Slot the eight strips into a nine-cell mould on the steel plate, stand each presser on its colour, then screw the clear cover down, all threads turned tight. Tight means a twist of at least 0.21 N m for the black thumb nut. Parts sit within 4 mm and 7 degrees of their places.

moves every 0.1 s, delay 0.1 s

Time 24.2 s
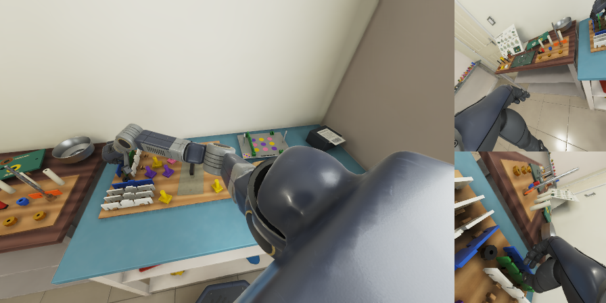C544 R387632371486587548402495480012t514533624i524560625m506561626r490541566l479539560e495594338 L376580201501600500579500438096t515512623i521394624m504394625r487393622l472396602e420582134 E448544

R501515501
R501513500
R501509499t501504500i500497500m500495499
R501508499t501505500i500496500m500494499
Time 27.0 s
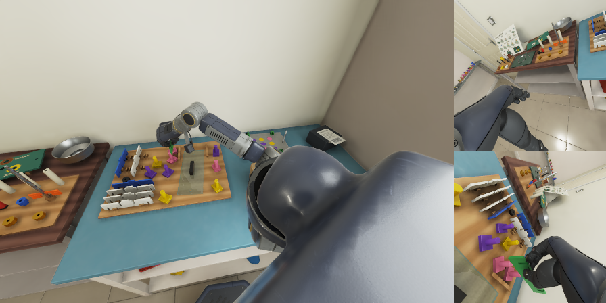C544 R443616383487586549402495482000t515540624i524554625m507555625r490542556l478541551e538601339 L376580201501600500579500438096t515512623i521394624m504394625r487393622l472396602e420582134 E448544

R553500510e532507482
R553500511500501500500e529506482
R553499511
R552499510
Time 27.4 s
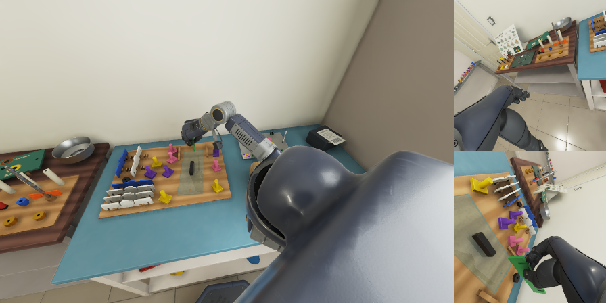C544 R466617388487586549402495482000t515540624i524554625m507555625r490542556l478541551e553605331 L376580201501600500579500438096t515512623i521394624m504394625r487393622l472396602e420582134 E448544

R552500510
R553500511
R553500511e520498485
R553500511499501500500
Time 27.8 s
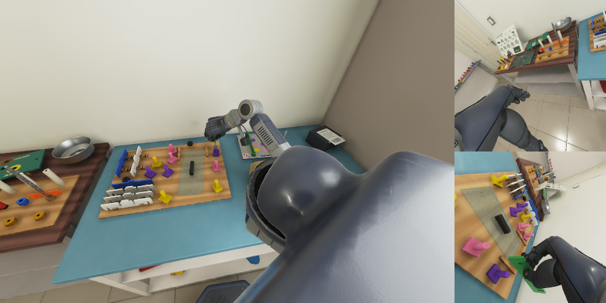C544 R489617392487586549402495482000t515540624i524554625m507555625r490542556l478541551e562607323 L376580201501600500579500438096t515512623i521394624m504394625r487393622l472396602e419582134 E448544

R553499511
R553499510500501499500e509500491
R553499510e500505494
R552499510e493507499
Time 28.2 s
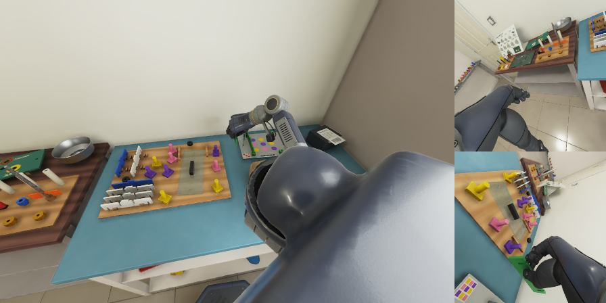C544 R513616397488586549401495484000t515540624i524554625m507555625r490542556l478541551e568606317 L376579201500600500579500438096t515512623i521394624m504394625r487393622l472396602e419582134 E448544

R552500511500501500500t502517494m498490495r500501499l500501500e496502502
R552501511
R553499510
R553499509
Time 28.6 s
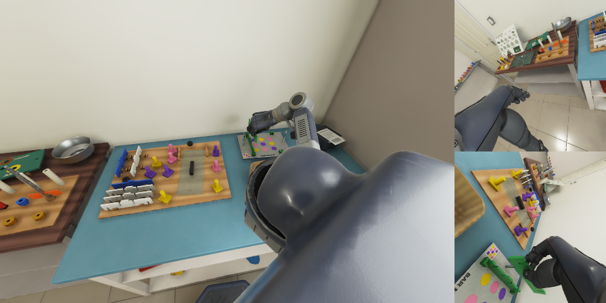C544 R536617402487586549401495484000t515539624i524554625m506554625r490543556l478542551e568606317 L376580201501600500579500438096t515512623i521394624m504394625r487393622l472396602e419582134 E448544

R553501510
R551507510 L500500499
R548515510500501499500
R540523508
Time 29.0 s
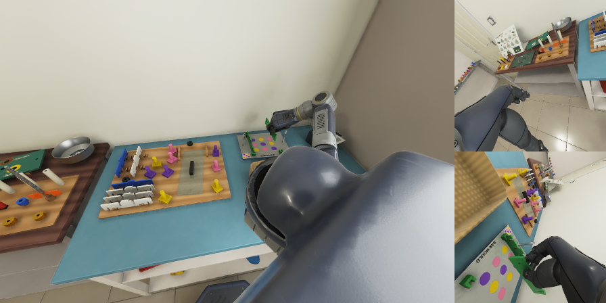C544 R559619407488586549401494484000t515539625i524554625m506554625r490543556l478542551e573598320 L376580201500600500579500438096t515512623i521394624m504394625r487393622l472396602e419582134 E448544

R526529504500501500500
R514529502
R505522500
R501512499
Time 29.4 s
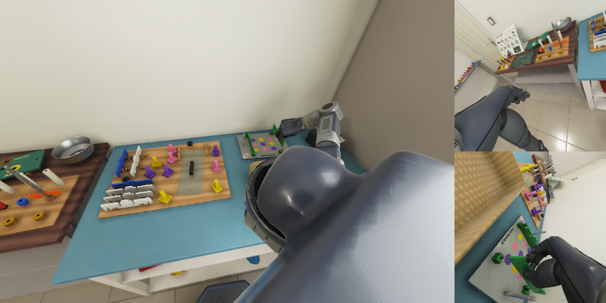C544 R569631409488587549401494485000t515539625i524554625m506554625r490543556l478542551e573595322 L376580201500600500579500438096t515512623i521394624m504394625r487393622l472396602e419582134 E448544

R500505499
hold
hold
hold
hold
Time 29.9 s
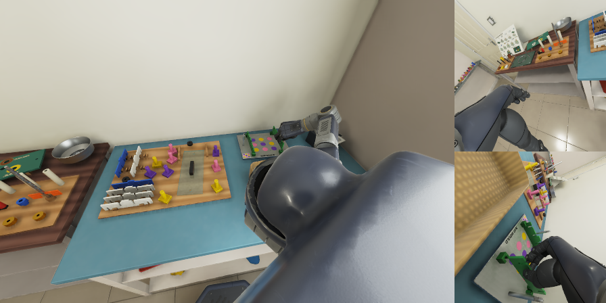C544 R569633409488587549401495486000t515539625i524554625m506554625r490543556l478542551e572596322 L376580201500600500579500438096t515512623i521394624m504394625r487393622l472396602e419582134 E448544

hold
R500499498
hold
hold
R500499499
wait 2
R500501499501500500500
R500503499502499500500e502501496
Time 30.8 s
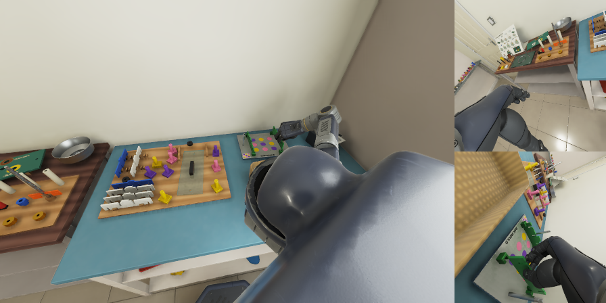C544 R569633408488587549401495486000t515539625i524554625m506554625r490543556l478542551e572596322 L376580201500600500579500438096t515512623i521394624m504394625r487393622l472396602e419582134 E448544

R500503499502499500500
R500503499
R500504499
R500504499
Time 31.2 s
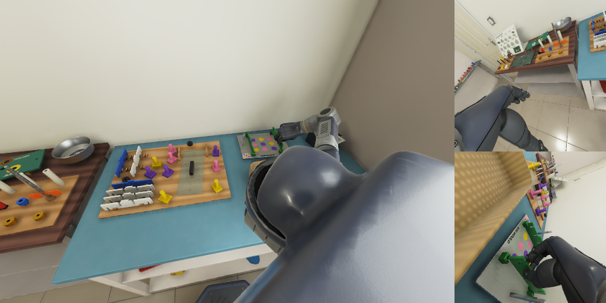C544 R568635408488586550401495485000t515539625i524554625m506554625r490543556l478542551e573597321 L376580201500600500579500438096t515512623i521394624m504394625r487393622l472396602e419582134 E448544

hold
hold
hold
R501503500
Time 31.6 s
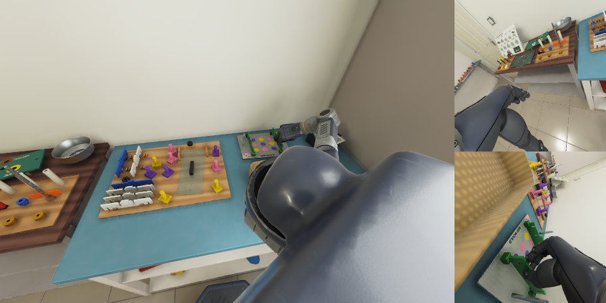C544 R568636408488586550401495485000t515539625i524554625m506554625r490543556l478542551e572597321 L376580201500600500579500438096t515512623i521394624m504394625r487393622l472396602e419582134 E448544

R501507500t502513495i498494498m500493496
R500507499t500504499i499498500m500497499
R500506499t500499500i500501500m500501500
R500503499t500498500i501502500m499502500
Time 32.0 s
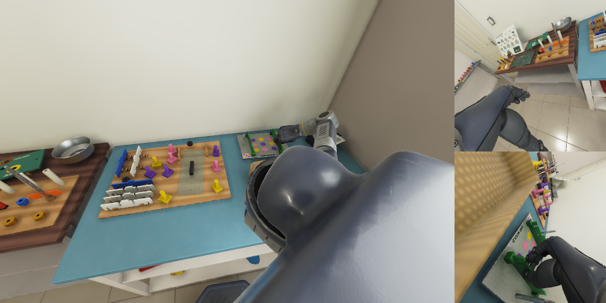C544 R568639408488586550401495485001t515538625i524555626m507555625r490543556l478542551e572598321 L376580201500600500579500438096t515512623i521394624m504394625r487393622l472396602e419582134 E448544

Rt500497500i500503500m500503500
Rt500496500i500504500m500504500
R501498499t500496500m500504500r500499504l501498503
R500492499l500499503
